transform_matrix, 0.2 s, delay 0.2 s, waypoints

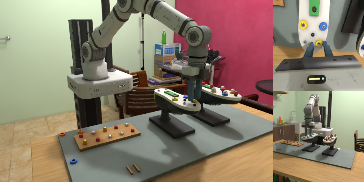R 708 152 184, -1 0 -100, -11 99 0, 31. Base. Camera 1236 -423 445, -82 49 -30, 52 85 -2
matrix: -0.994 -0.111 -0.009 0.708 -0.111 0.994 0.002 0.152 0.009 0.003 -1.000 0.184; gripper: 0.031
base: 0.000 0.000 0.000

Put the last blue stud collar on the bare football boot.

matrix: -0.994 -0.111 -0.008 0.694 -0.111 0.994 0.003 0.087 0.008 0.004 -1.000 0.196; gripper: 0.034
